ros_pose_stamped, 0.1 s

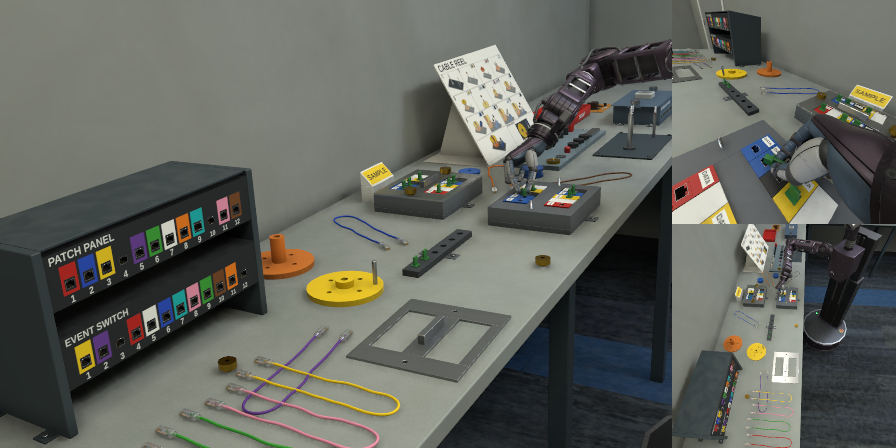R 461 -248 55, 20 52 -83, 93 -36 0, 0, tips 13 31 104, 14 47 105, 5 37 62, -9 34 55, -18 33 50. Base. Camera 1256 1145 529, -25 -91 -32, -95 29 -8
pose: {position: {x: 0.4612, y: -0.2478, z: 0.0552}, orientation: {x: -0.790, y: -0.542, z: -0.236, w: 0.164}}
gripper: {position: 0.0000}
thumb: {thumb_x: 0.0130, thumb_y: 0.0310, thumb_z: 0.1045}
index: {index_x: 0.0138, index_y: 0.0470, index_z: 0.1054}
middle: {middle_x: 0.0052, middle_y: 0.0369, middle_z: 0.0619}
ring: {ring_x: -0.0086, ring_y: 0.0340, ring_z: 0.0551}
little: {little_x: -0.0182, little_y: 0.0329, little_z: 0.0498}
base: {forward: 0.0000, left: 0.0000, turn_left: 0.000}

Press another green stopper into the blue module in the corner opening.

pose: {position: {x: 0.4612, y: -0.2477, z: 0.0555}, orientation: {x: -0.790, y: -0.542, z: -0.236, w: 0.164}}
thumb: {thumb_x: 0.0120, thumb_y: 0.0350, thumb_z: 0.1045}
index: {index_x: 0.0138, index_y: 0.0427, index_z: 0.1054}
middle: {middle_x: 0.0051, middle_y: 0.0371, middle_z: 0.0616}
ring: {ring_x: -0.0087, ring_y: 0.0340, ring_z: 0.0550}
little: {little_x: -0.0180, little_y: 0.0329, little_z: 0.0499}
base: {forward: 0.0001, left: 0.0000, turn_left: 0.000}
